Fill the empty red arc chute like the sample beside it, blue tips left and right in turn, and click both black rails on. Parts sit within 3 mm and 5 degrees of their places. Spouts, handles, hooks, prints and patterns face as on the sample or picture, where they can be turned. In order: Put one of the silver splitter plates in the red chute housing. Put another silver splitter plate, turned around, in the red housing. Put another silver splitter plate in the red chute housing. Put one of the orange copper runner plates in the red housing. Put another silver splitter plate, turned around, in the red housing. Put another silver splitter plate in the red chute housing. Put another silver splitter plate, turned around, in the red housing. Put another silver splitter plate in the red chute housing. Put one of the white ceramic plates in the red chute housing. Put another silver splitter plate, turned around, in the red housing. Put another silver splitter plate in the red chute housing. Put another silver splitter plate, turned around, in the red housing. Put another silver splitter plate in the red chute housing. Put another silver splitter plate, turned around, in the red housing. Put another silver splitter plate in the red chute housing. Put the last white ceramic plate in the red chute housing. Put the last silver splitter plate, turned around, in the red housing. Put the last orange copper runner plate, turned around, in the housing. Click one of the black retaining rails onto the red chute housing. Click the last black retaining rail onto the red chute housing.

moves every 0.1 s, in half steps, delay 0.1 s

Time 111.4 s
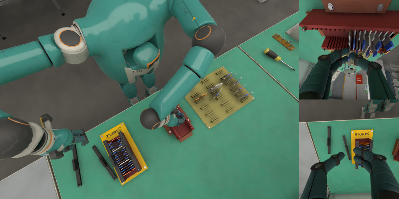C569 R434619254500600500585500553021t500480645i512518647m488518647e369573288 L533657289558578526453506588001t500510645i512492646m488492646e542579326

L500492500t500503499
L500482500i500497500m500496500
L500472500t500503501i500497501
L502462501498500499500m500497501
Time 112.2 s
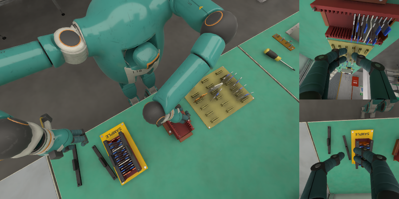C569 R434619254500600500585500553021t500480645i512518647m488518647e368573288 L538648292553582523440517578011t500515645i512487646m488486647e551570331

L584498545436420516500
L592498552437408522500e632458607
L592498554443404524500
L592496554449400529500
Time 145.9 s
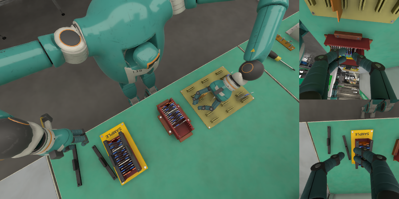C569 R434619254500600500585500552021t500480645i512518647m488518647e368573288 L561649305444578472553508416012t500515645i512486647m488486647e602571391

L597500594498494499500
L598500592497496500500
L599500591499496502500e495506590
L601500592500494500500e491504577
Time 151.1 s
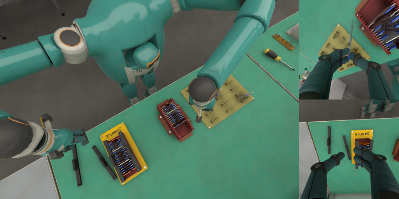C569 R434619254500600500585500552021t500480645i512518647m488518647e369573288 L550640291539591515417527549000t500507645i512494646m488494646e562564339

L440504443551568487500
L461504462537546491500
L482502481519524495500
L495500493
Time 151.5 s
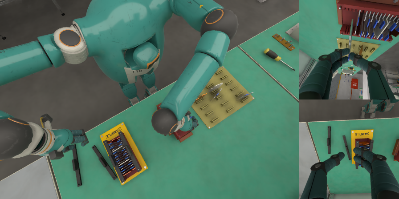C569 R434619254500600500585500553021t500480645i512518647m488518647e369573288 L540640281555580524449509586000t500507645i512494646m488494646e543572328

hold
hold
hold
hold
hold
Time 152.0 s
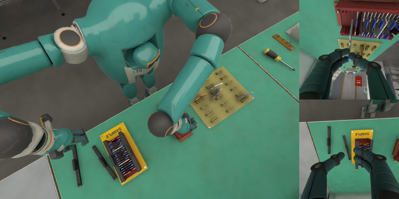C569 R434619254500600500585500553021t500480645i512518647m488518647e369573288 L539640280555580524451509587000t500507645i512494646m488494646e543572328

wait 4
L502506501
L503512502
L502522501
L500528500
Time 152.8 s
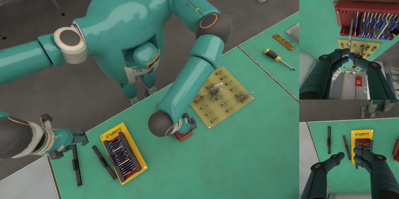C569 R434619254500600500585500552021t500480645i512518647m488518647e369573288 L540642280556580524451509587000t500507645i512494646m488494646e544573328

L500530500500498503500
L500524500m500520490
L500518500500500500500
L500512500
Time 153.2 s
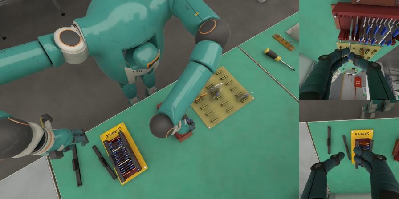C569 R434619254500600500585500553021t500480645i512518647m488518647e369573288 L540648280555580524450508586000t500507645i512494646m488494646e544577327

L500510500
L498510499501500498500
L497514498501500496500
L497520498501500496500
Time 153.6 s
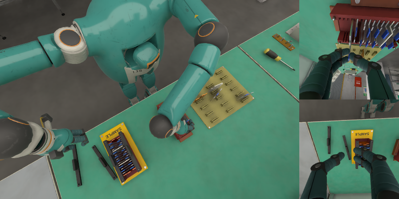C569 R434619254500600500585500552021t500480645i512518647m488518647e368573288 L540651280556579525450508586000t500507645i512494646m488494646e542579326

L498526499502500497500
L498530499
L498530499
L498524499
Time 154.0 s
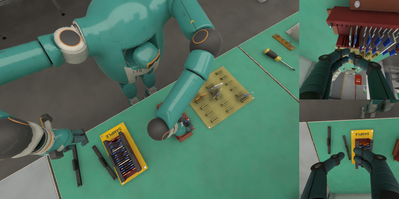C569 R434619254500600500585500553021t500480645i512518647m488518647e369573288 L539656280557578526451508587000t500507645i512494646m488494646e541583325

L500516500
L500508500
L500504500
hold
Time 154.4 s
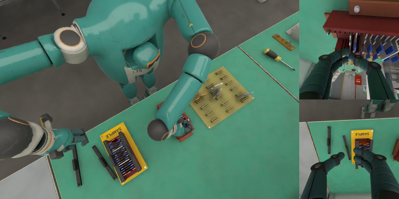C569 R434619254500600500585500553021t500480645i512518647m488518647e369573288 L539660280557578525451508587000t500507645i512494646m488494646e540585325

hold
hold
Lt500489495i500509496m500511495
L500496500t500501500i500501500m500501500
Lt500501500i500499500m500499500
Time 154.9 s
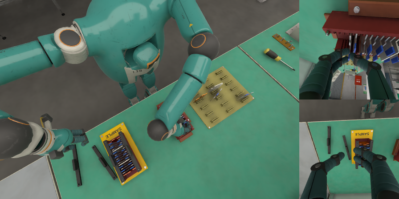C569 R434619254500600500585500553021t500480645i512518647m488518647e369573288 L539660280557578525451508587000t500509645i512494646m488494646e540585325

L500496500t500502500i500497500m500497500
L500496500t500502499i500496499m500496499
L500492500t500504500i500494500m500494500
L500482500t500505500
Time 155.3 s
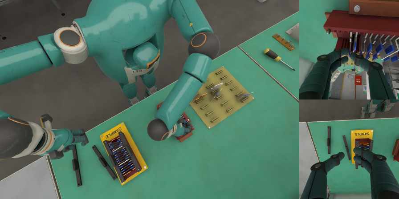C569 R434619254500600500585500553021t500480645i512518647m488518647e369573288 L539658280557578525451508587005t500512645i512490646m488490646e540584325

L500470500t500503501
L503462502497496500500
L512462507492490501500i500499500
L538472517477470507500
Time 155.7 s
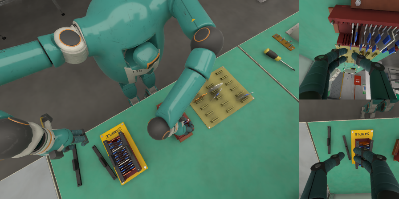C569 R434619254500600500585500553021t500480645i512518647m488518647e369573288 L540651281556579525448511585011t500515646i512487647m488486647e543579326

L565490528459448513500e601454543
L587496538448426518500e628454567
L599496545446410524500e642462591
L605498547449402529500e637478607
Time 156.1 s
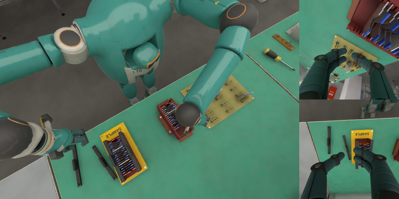C569 R434619254500600500585500552021t500480645i512518647m488518647e368573288 L557650288534592517412525540011t500515646i512486647m488486647e569569341

L605498547457398532500e624492618
L605496547467396535500e604504620
L608500547476394537500e588516618
L608498547485394539500e567522609
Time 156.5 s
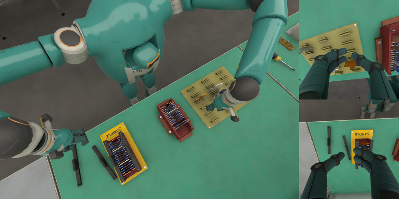C569 R434619254500600500585500552021t500480645i512518647m488518647e368573289 L580650299500600504408502460011t500515646i512486647m488486647e593570367

L610500548494394543500e553528598
L609498545503396548500e538532578
L607504546510400551500e528540555
L606500543519404553500
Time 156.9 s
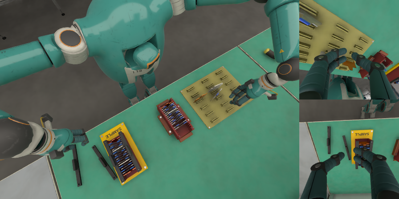C569 R434619255500600500585500552021t500480645i512518647m488518647e368573289 L603650309467594491469480407011t500515646i512486647m488486647e602577384

L602504545526410554500
L587508538527426549500
L569506529525444540500
L546512519519462528500
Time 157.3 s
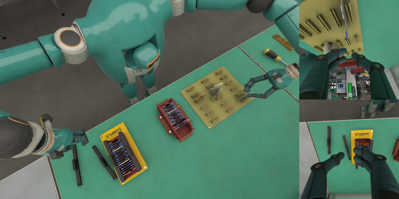C569 R434619255500600500585500553021t500480645i512518647m488518647e369573288 L621650318443580481530498404011t500515646i512486647m488486647e603589381

L525520510512480514500
L508518503503494505500
L502508501
hold
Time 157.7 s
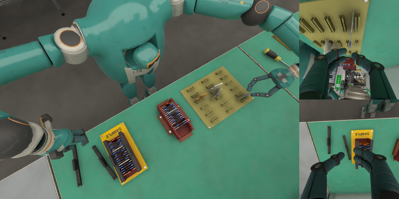C569 R434619254500600500585500553021t500480645i512518647m488518647e369573288 L624653319439576479538505408011t500515646i512486647m488486647e602595377

hold
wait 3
L500510500
L500522500
L498534499
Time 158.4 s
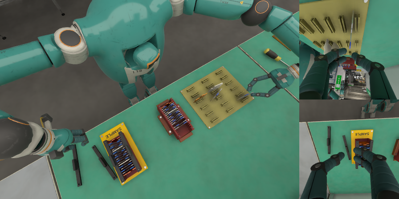C569 R434619254500600500585500553021t500480645i512518647m488518647e369573288 L624655319439576479538505408011t500515646i512486647m488486647e602596377

L498538499
L498532499
L500518500
L500508500
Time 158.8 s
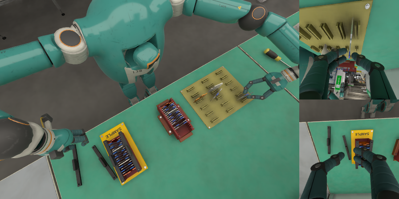C569 R434619254500600500585500553021t500480645i512518647m488518647e369573288 L624662319439576479538505408011t500515646i512486647m488486647e602600375

hold
hold
hold
Lt500494500i500505500m500505500
hold
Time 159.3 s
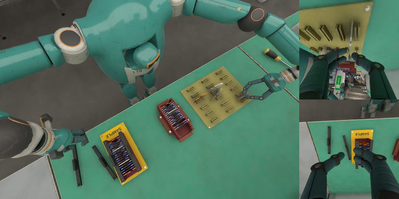C569 R434619254500600500585500552021t500480645i512518647m488518647e369573288 L624662319439576479538505408010t500514646i512487647m488487647e602601375

Lt500494500i500505500m500505500
Lt500494500i500505500m500505500
Li500505500m500505500
Lt500495498i500503499m500503499
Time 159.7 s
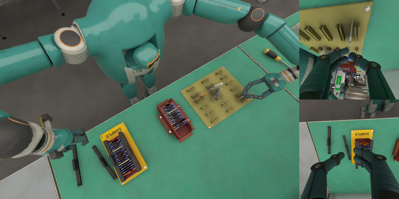C569 R434619254500600500585500553021t500480645i512518647m488518647e369573288 L624662319439576479538505408000t500508647i512492647m488491647e602601375

L500494500t500487492i500510495m500510495
L500484500t500478486i500516491m500517491
L498456499t500476485i500519490m500519490
L492424497
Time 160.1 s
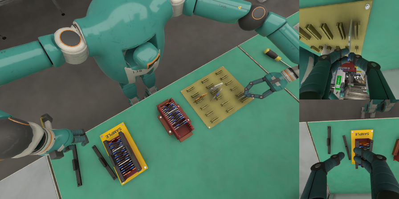C569 R434619254500600500585500553021t500480645i512518647m488518647e369573288 L624658319439576479538505408000t500506645i512493646m488492646e602598377

L474412487501498498500
L443422473e503424538
L411446458501496498500
L388474448503496500500
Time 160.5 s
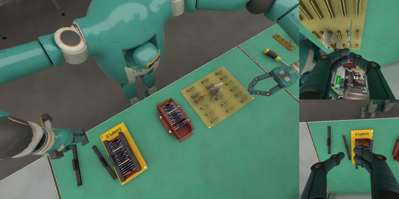C569 R434619254500600500585500552021t500480645i512518647m488518647e369574288 L612642313440577478540505408000t500506645i512493646m488493646e603583384

L379492443503496500500
L378498442501496498500
L376498441501496498500e486474476
L376498441503496500500e481476462
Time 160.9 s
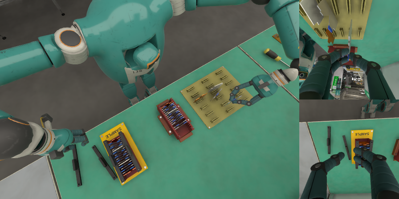C569 R434619255500600500585500553021t500480645i512518647m488518647e369573288 L586641300442578478543506410000t500506645i512493646m488493646e601577382

L378500442503496500500e479480456
L378504442503494500500e476484446
L380498442501494498500e470482441
L380498442501496498500e462484432
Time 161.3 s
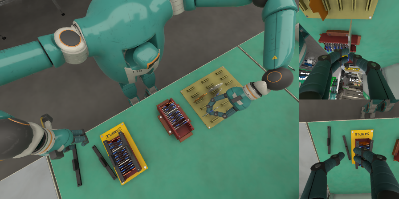C569 R434619254500600500585500553021t500480645i512518647m488518647e369573288 L559641286444579477546508412000t500506645i512493646m488493646e596572371

L386500444501496498500e456486433
L394500450501496498500e454488436
L423500462500496500500e463492453
L458500479
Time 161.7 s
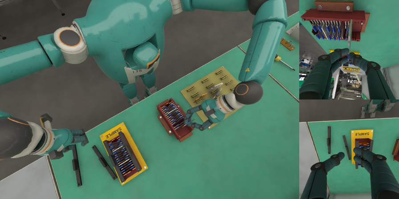C569 R434619254500600500585500553021t500480645i512518647m488518647e369573288 L537641275445580477549508413000t500506645i512493646m488493646e586570357

L485500493
hold
L500500500
hold
hold
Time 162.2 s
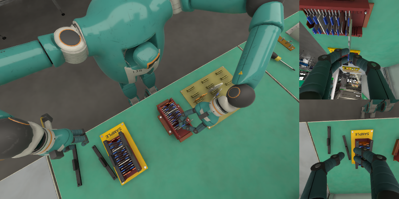C569 R434619254500600500585500553021t500480645i512518647m488518647e369573288 L535641274445580476549508413000t500506645i512493646m488493646e585570356

hold
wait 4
L498504499501500498500
L497512500
L497522500
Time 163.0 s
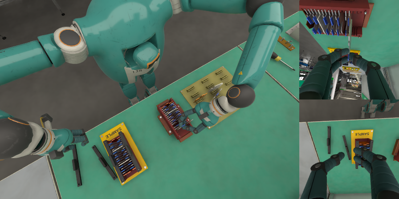C569 R434619254500600500585500552021t500480645i512518647m488518647e368573288 L535642274445580477549508413000t500506645i512493646m488493646e585570355

L499528502
L500528500t500478487i500519490m500519490
L498524499
L498518499
